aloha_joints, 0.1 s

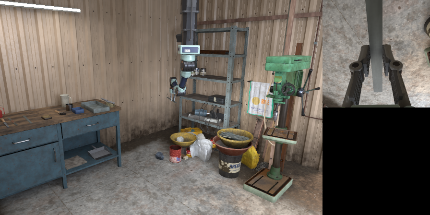R joints -8 29 83 0 -112 -4, 492 65 238, 0 0 -100, 20 -98 0, 20. Torso joints 342. Base. Camera -2232 465 874, 96 -9 -26, -9 -100 0
[-0.131, 0.500, 1.454, -0.005, -1.959, -0.071, 0.20, 0.342, 0.000, 0.000, 0.000]

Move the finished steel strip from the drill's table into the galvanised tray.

[-0.130, 0.499, 1.458, -0.003, -1.958, -0.071, 0.00, 0.342, 0.022, 0.061, 0.036]
